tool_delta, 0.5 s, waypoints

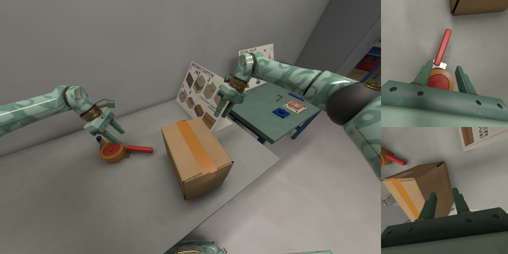R 131 358 423, -37 90 -22, 83 43 36, 36. L -317 431 361, 40 91 -5, 4 -7 -100, 51. Base. Head -3 46. Camera 570, 0 72 70, 100 0 0

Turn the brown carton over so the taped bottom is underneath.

R456504524543503498500 L543537511491525437496
